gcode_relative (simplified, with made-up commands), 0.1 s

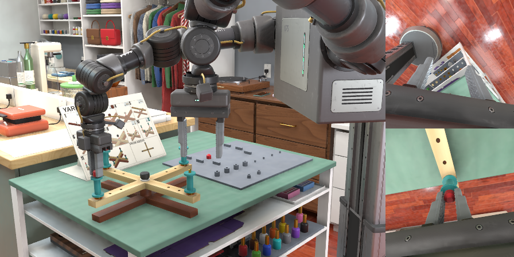R 660 -177 154, 0 0 -100, -66 75 0, 19. L 401 259 336, 0 0 -100, 96 -27 0, 60. Base. Camera 509 1137 600, -10 -97 -24, -99 11 -1

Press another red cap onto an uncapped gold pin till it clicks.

T1 G91 G1 X0.1 Y0.3 Z-2.8 A0.0 B0.0 C0.0 S0.3
